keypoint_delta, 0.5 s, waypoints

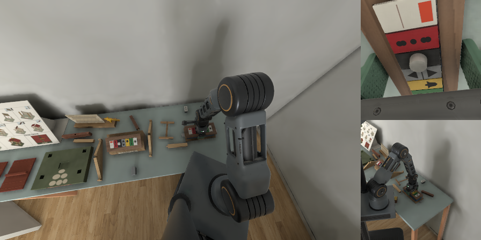R 123 726 330, 0 100 -1, -15 1 99, 94. Base. Head 24 61. Camera 775, 0 87 49, 100 0 0

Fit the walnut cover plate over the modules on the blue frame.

R516426495499500500499500500 B500500500
